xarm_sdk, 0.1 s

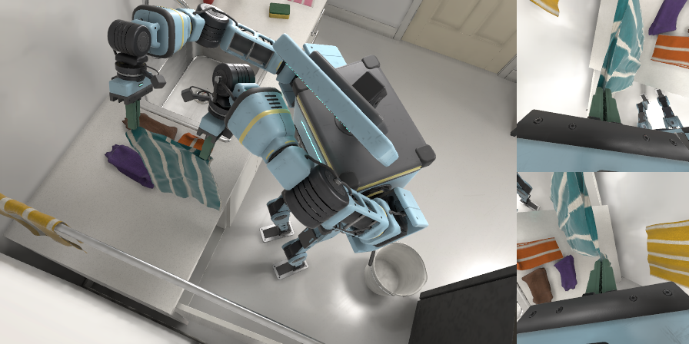R 536 -171 1353, 25 48 -84, 57 63 52, 2. L 387 -39 1347, 43 29 -86, -58 -64 -50, 3. Base. Camera 469 400 2173, -21 -38 -90, -94 33 7
right.set_servo_cartesian([536.5, -170.8, 1352.8, 148.1, -6.6, 141.9])
right.set_gripper_position(14)
left.set_servo_cartesian([387.3, -38.7, 1347.2, -149.6, -6.2, -46.0])
left.set_gripper_position(20)
base.move(0.0, 0.0, 0.0)

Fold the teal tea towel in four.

right.set_servo_cartesian([532.9, -178.6, 1343.8, 148.3, -6.5, 141.6])
right.set_gripper_position(3)
left.set_servo_cartesian([382.0, -45.4, 1333.2, -149.8, -5.8, -45.7])
left.set_gripper_position(10)
base.move(-0.1, 0.0, 0.0)
